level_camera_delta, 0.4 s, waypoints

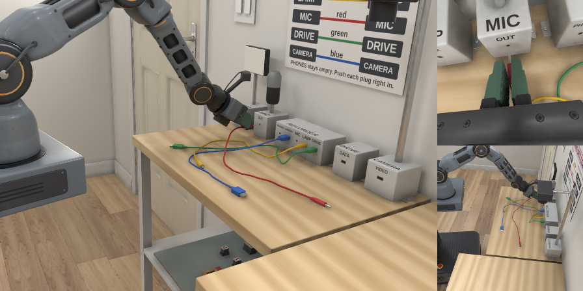R 91 350 1228, 71 57 42, 51 0 -86, 8. Base. Camera 1207, 1 33 94, 100 -3 0

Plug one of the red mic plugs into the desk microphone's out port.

R509499505500500500492 B500500500
